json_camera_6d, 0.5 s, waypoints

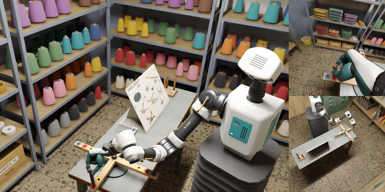R -231 328 1158, -32 94 13, -82 -35 45, 3, tips 17 33 124, 16 57 125, 6 45 63, -10 43 56, -22 42 51. Base. Camera 1044, 6 -85 -52
{"arm": {"position": [-0.231, 0.328, 1.158], "rotation": [-0.471, -0.038, -0.881, -0.822, -0.345, 0.454], "gripper": 0.003, "thumb": [0.017, 0.033, 0.124], "index": [0.016, 0.057, 0.125], "middle": [0.006, 0.045, 0.063], "ring": [-0.010, 0.043, 0.056], "little": [-0.022, 0.042, 0.051]}, "base": [0.000, 0.000, 0.000]}

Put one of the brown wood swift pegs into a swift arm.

{"arm": {"position": [-0.227, 0.328, 1.156], "rotation": [-0.453, -0.035, -0.891, -0.818, -0.382, 0.430], "gripper": 0.000, "thumb": [0.018, 0.063, 0.110], "index": [0.022, 0.029, 0.110], "middle": [0.006, 0.044, 0.063], "ring": [-0.010, 0.043, 0.055], "little": [-0.021, 0.041, 0.051]}, "base": [0.000, 0.000, 0.000]}
